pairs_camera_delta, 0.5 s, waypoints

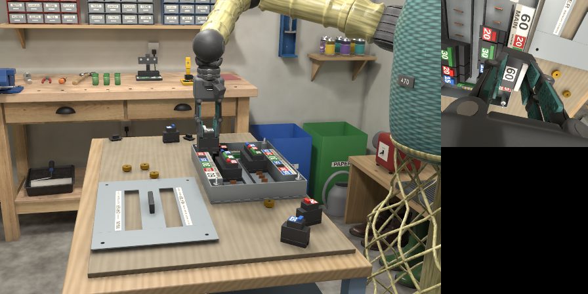R -36 -52 1337, -2 95 31, -99 3 -15, 34. Base. Camera 528, 2 -95 -31

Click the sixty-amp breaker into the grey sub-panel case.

position x=+73 y=+33 z=-56 rotation rx=-0.4 ry=-2.4 rz=-0.8 grip=-8 | base forward=+0 left=+0 turn_left=+0.0
